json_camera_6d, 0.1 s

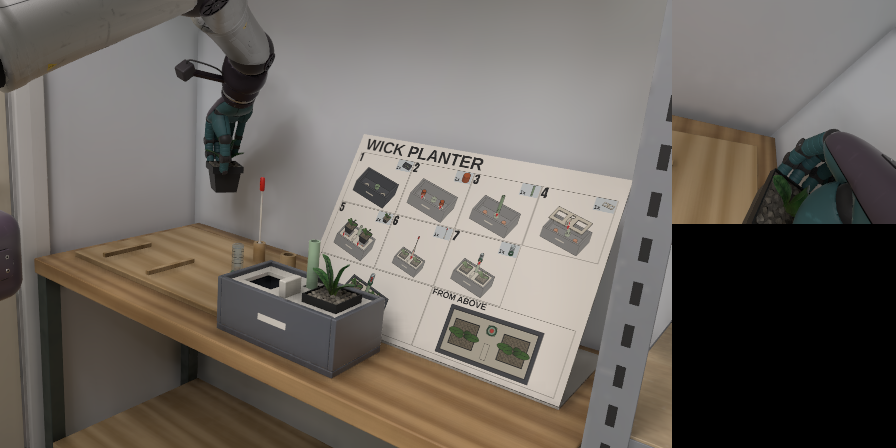R -216 -114 1247, -8 96 26, -42 -27 87, 52, tips 16 12 124, 21 80 125, 4 80 125, -12 79 122, -27 90 109. Base. Camera 410, 7 -96 -26
{"arm": {"position": [-0.216, -0.114, 1.247], "rotation": [-0.904, 0.044, -0.426, -0.421, -0.271, 0.865], "gripper": 0.052, "thumb": [0.016, 0.012, 0.124], "index": [0.021, 0.080, 0.125], "middle": [0.004, 0.080, 0.125], "ring": [-0.012, 0.079, 0.122], "little": [-0.027, 0.090, 0.109]}, "base": [0.000, 0.000, 0.000]}

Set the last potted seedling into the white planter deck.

{"arm": {"position": [-0.209, -0.174, 1.221], "rotation": [-0.937, 0.020, -0.349, -0.341, -0.273, 0.900], "gripper": 0.038, "thumb": [0.015, 0.028, 0.122], "index": [0.021, 0.072, 0.125], "middle": [0.004, 0.075, 0.125], "ring": [-0.012, 0.077, 0.122], "little": [-0.028, 0.090, 0.109]}, "base": [0.000, 0.000, 0.000]}
